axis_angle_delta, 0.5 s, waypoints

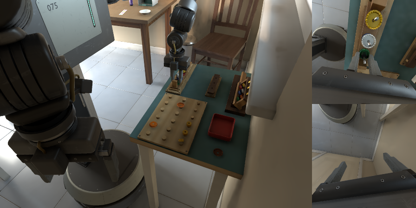R 480 -370 272, 0 0 -100, 88 47 0, 110. L 381 277 38, 0 0 -100, 100 7 0, 27. Camera 696 -455 588, -39 64 -66, 88 48 -5

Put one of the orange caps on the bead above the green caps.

right position: 0.0 0.0 0.0
left position: 0.4 -3.9 4.8; rotation: -0.26 0.95 0.16 0.5; gripper: 3.1
